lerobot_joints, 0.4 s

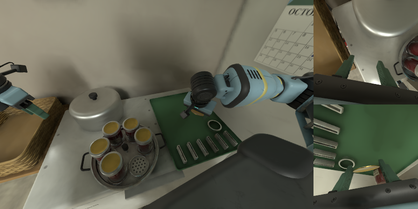R joints 113 66 -90 131 70 -103 -56, 418 -351 118, 19 -34 -92, 88 48 1, 65. L joints 139 38 -115 80 -69 76 -6, 606 255 203, 13 -11 -99, -67 -74 -1, 58. Torso joints 431. Base. Camera 177 -34 496, 67 -30 -68, -41 -91 0
{"right_j1.pos": 113.1, "right_j2.pos": 66.3, "right_j3.pos": -90.0, "right_j4.pos": 130.7, "right_j5.pos": 69.9, "right_j6.pos": -102.5, "right_j7.pos": -56.3, "right_grip.pos": 59, "left_j1.pos": 139.1, "left_j2.pos": 38.2, "left_j3.pos": -114.8, "left_j4.pos": 79.7, "left_j5.pos": -68.8, "left_j6.pos": 75.6, "left_j7.pos": -6.0, "left_grip.pos": 53, "t1.pos": 430.7, "forward.pos": 0.0, "left.pos": 0.0, "turn_left.pos": 0.0}

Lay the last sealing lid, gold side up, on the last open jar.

{"right_j1.pos": 113.1, "right_j2.pos": 70.0, "right_j3.pos": -99.1, "right_j4.pos": 131.5, "right_j5.pos": 37.9, "right_j6.pos": -98.7, "right_j7.pos": -71.7, "right_grip.pos": 56, "left_j1.pos": 138.7, "left_j2.pos": 38.1, "left_j3.pos": -114.9, "left_j4.pos": 79.5, "left_j5.pos": -68.8, "left_j6.pos": 75.3, "left_j7.pos": -6.2, "left_grip.pos": 53, "t1.pos": 432.3, "forward.pos": 0.0, "left.pos": 0.1, "turn_left.pos": 0.0}
